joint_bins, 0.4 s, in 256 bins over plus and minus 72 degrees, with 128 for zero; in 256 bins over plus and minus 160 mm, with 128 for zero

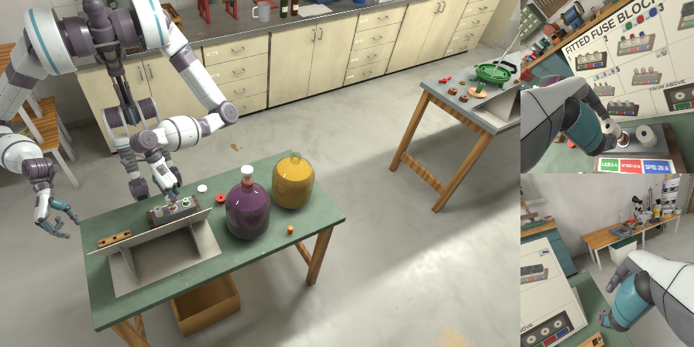R joints -9 47 -2 127 11 -51 96, 543 -345 164, 46 47 -75, 72 -70 0, 24, tips 21 27 153, 22 89 155, 8 54 93. L joints 41 26 -58 120 2 -106 79, 544 28 145, 1 0 -100, -93 -37 -1, 15, tips 21 -33 153, 23 -81 155, 9 -55 79. Torso joints 549. Base. Camera 1442 -16 1185, -60 31 -74, 45 89 1

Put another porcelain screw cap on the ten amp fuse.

128 128 128 128 128 128 128 52 128 128 128 128 128 128 128 128 128 127 123 130 125 124 118 138 0 128 128 128 128 128 128 128 128 128 128 128 128 128
